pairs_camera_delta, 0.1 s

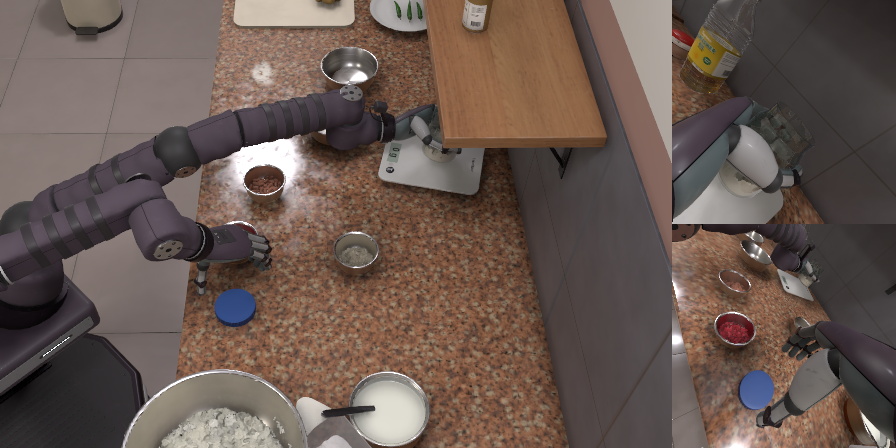R -197 90 1455, 0 63 78, 78 -48 40, 98, tips 15 -15 140, 21 99 140, 4 98 141, -13 99 136, -27 102 121. L 265 -175 1681, 85 49 -18, -51 69 -52, 33, tips 17 -14 138, 20 -68 138, 3 -56 141, -13 -65 135, -28 -81 121. Camera 1302, 1 -63 -78

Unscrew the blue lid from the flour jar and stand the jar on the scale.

R: position x=+0 y=-6 z=-9 rotation rx=-0.1 ry=+0.0 rz=+0.1 grip=+1 thumb thumb_x=+0 thumb_y=-1 thumb_z=+0 middle middle_x=+0 middle_y=+0 middle_z=+0 ring ring_x=+0 ring_y=+1 ring_z=+0 little little_x=+0 little_y=+0 little_z=+0 | L: position x=+0 y=+0 z=+1 rotation rx=-0.1 ry=-0.3 rz=-0.2 grip=-15 thumb thumb_x=+0 thumb_y=-24 thumb_z=-4 index index_x=+0 index_y=+11 index_z=-2 middle middle_x=+1 middle_y=+15 middle_z=-5 ring ring_x=+0 ring_y=+2 ring_z=+0 little little_x=+0 little_y=+1 little_z=+0
